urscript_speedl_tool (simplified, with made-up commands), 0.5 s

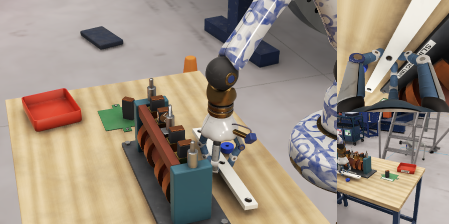R 112 802 1139, 0 100 1, -95 0 -30, 29, tips 0 -30 147, 14 12 143, -14 12 143. Camera 832, -1 50 87, 100 1 0

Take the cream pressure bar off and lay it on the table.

speedl(in_tool([0.000, 0.001, 0.026, 0.00, 0.00, 0.00]), a=5)
rq_move(231)
set_thumb([0.000, 0.000, 0.000])
set_index([0.002, -0.001, 0.001])
set_middle([-0.002, -0.001, 0.000])
